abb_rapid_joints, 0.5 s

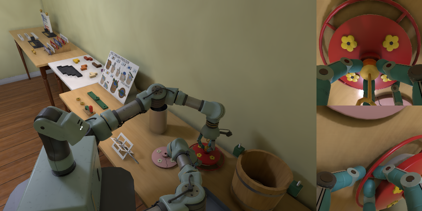R joints 90 -12 -102 78 -141 74 -132, 543 233 21, 49 30 -82, 70 44 57, 13, tips 0 -15 146, 12 8 147, -13 7 147. L joints 107 29 -121 62 142 -94 150, 625 281 79, 0 0 -100, 10 -100 0, 21, tips 0 19 145, 16 -9 145, -15 -9 145. Torso joints 252. Base. Camera 226 -457 869, 15 82 -56, 99 -16 2
T_ROB_R: MoveAbsJ [90.0,-12.1,-101.5,77.7,-141.4,73.9,-131.6], vmax, fine, tool0;
T_ROB_R: g_MoveTo 13.1;
T_ROB_R: Set_thumb [0.0,-14.5,146.4];
T_ROB_R: Set_index [12.3,7.5,146.5];
T_ROB_R: Set_middle [-12.6,7.4,146.6];
T_ROB_L: MoveAbsJ [107.4,29.4,-120.8,61.5,142.2,-94.2,149.6], vmax, fine, tool0;
T_ROB_L: g_MoveTo 21.1;
T_ROB_L: Set_thumb [0.0,19.5,145.3];
T_ROB_L: Set_index [16.1,-9.2,145.3];
T_ROB_L: Set_middle [-15.2,-9.2,145.1];
Set_torso [251.8];
Set_base [0.0,0.0,0.0];

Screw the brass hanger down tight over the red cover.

T_ROB_R: MoveAbsJ [89.9,-12.1,-101.6,77.7,-141.4,73.9,-131.6], vmax, fine, tool0;
T_ROB_R: g_MoveTo 14.5;
T_ROB_R: Set_thumb [0.0,-16.7,147.5];
T_ROB_R: Set_index [12.3,7.4,146.4];
T_ROB_R: Set_middle [-12.6,7.6,146.5];
T_ROB_L: MoveAbsJ [103.6,31.3,-111.3,61.8,137.8,-100.0,104.6], vmax, fine, tool0;
T_ROB_L: g_MoveTo 6.6;
T_ROB_L: Set_thumb [0.0,2.6,136.5];
T_ROB_L: Set_index [-2.9,1.8,133.3];
T_ROB_L: Set_middle [3.8,4.8,133.1];
Set_base [-0.1,0.1,0.0];
